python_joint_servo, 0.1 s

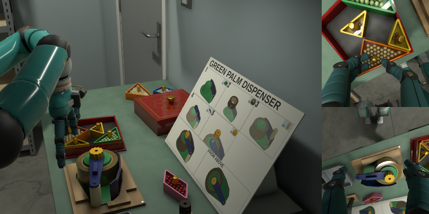R joints 136 45 -72 98 112 -98 -4, 439 4 139, 0 0 -100, 0 100 0, 126, tips 0 -75 146, 12 74 147, -12 74 147. L joints 113 90 -63 131 -76 97 -45, 401 257 67, 6 9 -99, -41 -91 -10, 27, tips 0 22 146, 12 -22 147, -12 -22 147. Torso joints 350. Base. Camera 609 -800 603, 7 90 -42, 100 -8 -1
right.servo_j([2.375, 0.784, -1.259, 1.714, 1.953, -1.702, -0.073])
right.gripper.move(0.126)
right.move_thumb(0.000, -0.075, 0.146)
right.move_index(0.012, 0.074, 0.147)
right.move_middle(-0.012, 0.074, 0.147)
left.servo_j([1.969, 1.572, -1.097, 2.291, -1.322, 1.693, -0.792])
left.gripper.move(0.027)
left.move_thumb(0.000, 0.022, 0.146)
left.move_index(0.012, -0.022, 0.147)
left.move_middle(-0.012, -0.022, 0.147)
torso.move(0.350)
base.move(0.000, 0.000, 0.000)

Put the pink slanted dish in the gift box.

left.servo_j([2.010, 1.568, -1.066, 2.261, -1.270, 1.745, -0.798])
left.gripper.move(0.030)
left.move_thumb(0.000, 0.024, 0.146)
left.move_index(0.012, -0.023, 0.147)
left.move_middle(-0.012, -0.023, 0.147)
